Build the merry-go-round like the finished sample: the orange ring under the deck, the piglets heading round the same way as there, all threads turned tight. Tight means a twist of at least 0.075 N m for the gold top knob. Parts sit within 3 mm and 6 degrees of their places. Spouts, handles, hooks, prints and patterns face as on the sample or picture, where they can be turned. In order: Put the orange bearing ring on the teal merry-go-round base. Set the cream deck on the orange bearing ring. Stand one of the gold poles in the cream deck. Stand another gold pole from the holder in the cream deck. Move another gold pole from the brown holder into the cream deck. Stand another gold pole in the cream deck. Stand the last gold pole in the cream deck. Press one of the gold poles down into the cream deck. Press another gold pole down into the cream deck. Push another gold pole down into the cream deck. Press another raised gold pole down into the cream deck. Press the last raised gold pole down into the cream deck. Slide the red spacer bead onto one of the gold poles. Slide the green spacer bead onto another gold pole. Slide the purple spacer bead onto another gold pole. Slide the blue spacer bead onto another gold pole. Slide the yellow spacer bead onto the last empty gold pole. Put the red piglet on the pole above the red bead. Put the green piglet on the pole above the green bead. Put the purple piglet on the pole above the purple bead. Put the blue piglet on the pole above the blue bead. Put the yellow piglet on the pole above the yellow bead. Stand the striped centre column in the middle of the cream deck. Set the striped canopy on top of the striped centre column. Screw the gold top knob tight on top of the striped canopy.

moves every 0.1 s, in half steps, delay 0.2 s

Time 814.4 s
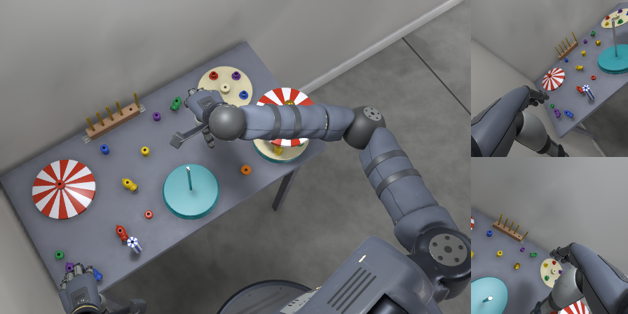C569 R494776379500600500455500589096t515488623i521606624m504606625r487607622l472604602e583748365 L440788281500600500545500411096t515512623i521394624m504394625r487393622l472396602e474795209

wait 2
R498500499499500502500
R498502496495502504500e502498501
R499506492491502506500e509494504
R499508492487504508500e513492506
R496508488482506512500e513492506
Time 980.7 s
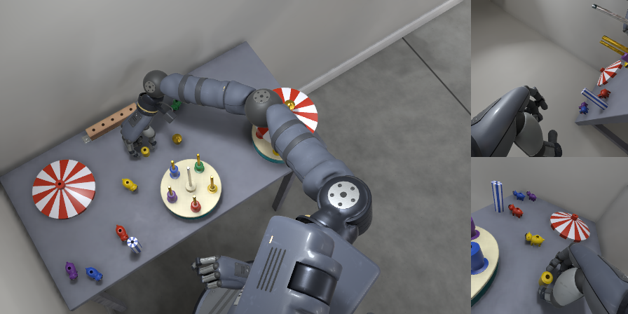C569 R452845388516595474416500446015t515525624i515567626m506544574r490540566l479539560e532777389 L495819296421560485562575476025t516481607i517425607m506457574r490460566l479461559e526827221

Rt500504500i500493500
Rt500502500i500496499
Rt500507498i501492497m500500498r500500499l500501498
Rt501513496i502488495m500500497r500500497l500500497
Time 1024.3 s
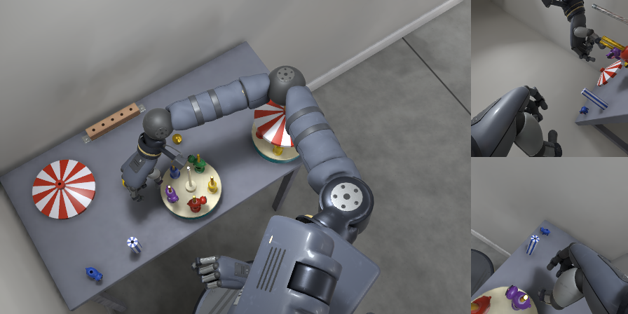C569 R459818347517597486424504436021t515522624i516572625m506543574r490540566l479539560e544764398 L495819296421560485562575476025t516481607i517425607m506457574r490460566l479461559e526827221

R439530423499486502500
R439532423499486502500
R441534424498486503500
R440538426498486503500e431522432
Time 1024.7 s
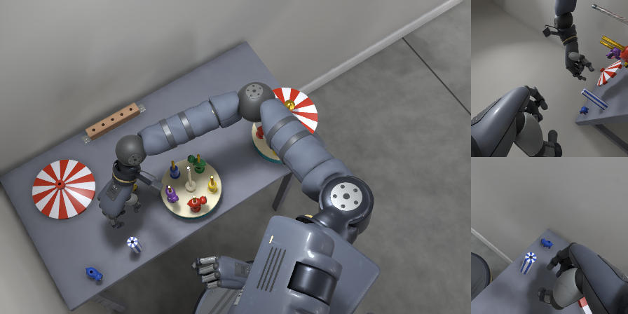C569 R448822333518598487430504429021t515522624i516572625m506543574r490540566l479539560e527768389 L495819296421560485562575476025t516481607i517425607m506457574r490460566l479461559e526827221

R441540427499486502500
R443540428500488503500
R445540429499488504500
R447540436498488503500
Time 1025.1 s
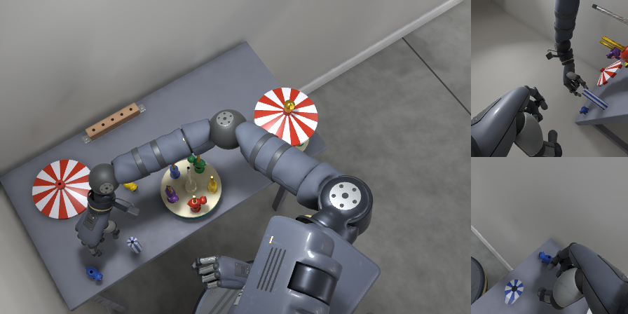C569 R435830317518598488438502422021t515522624i516572625m506543574r490540566l479539560e511773374 L495819296421560485562575476025t516481607i517425607m506457574r490460566l479461559e526827221

R460542450499490502500
R473540466500494503500
R484530484
R495522497
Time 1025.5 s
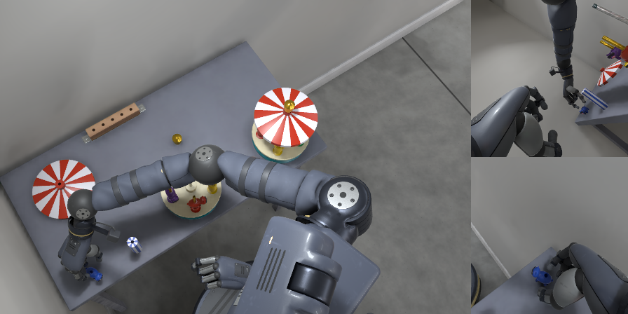C569 R423840302518598488445500416021t515522624i516572625m506543574r490540566l479539560e500778353 L494819296421560485562575476025t516481607i517425607m506457574r490460566l479461559e526827221

R500510500500500500500
R500504500
hold
hold
